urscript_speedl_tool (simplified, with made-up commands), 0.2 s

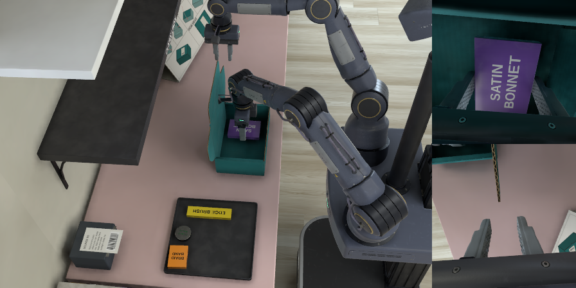R -64 1195 1321, -1 100 -1, -99 -1 14, 34. L -5 1372 1144, 0 100 0, 15 0 99, 74. Base. Camera 1412, -6 78 62, 100 7 0

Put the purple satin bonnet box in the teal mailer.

right: speedl(in_tool([0.000, 0.000, 0.000, 0.00, 0.00, 0.00]), a=5)
right: rq_move(176)
left: speedl(in_tool([-0.002, -0.002, 0.070, 0.00, 0.00, 0.00]), a=5)
left: rq_move(88)
set_base([0.000, 0.000, 0.00])
